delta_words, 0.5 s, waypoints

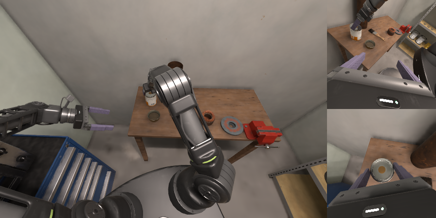R -95 667 662, -20 87 45, 92 0 40, 81. L -276 547 349, 76 59 26, 43 -17 -88, 110. Camera 794, 0 80 60, 100 0 0

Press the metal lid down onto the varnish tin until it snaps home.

R away 2 tipaway 0 open 12 L away 1 tipaway 0
